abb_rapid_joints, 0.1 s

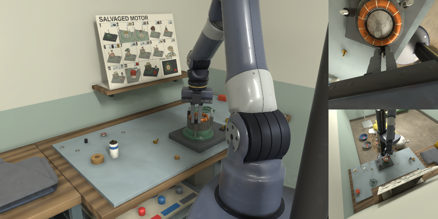R joints 48 31 97 0 51 21, 331 -305 120, 0 0 -100, -94 -35 0, 13. Torso joints 534. Base. Camera -30 577 514, 46 -82 -35, -87 -49 0
MoveAbsJ [48.5,31.2,97.4,0.1,51.3,20.7], vmax, fine, tool0;
g_MoveTo 12.8;
Set_torso [534.4];
Set_base [0.0,0.0,0.0];

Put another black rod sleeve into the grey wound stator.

g_MoveTo 26.2;
Set_base [0.0,0.1,0.0];
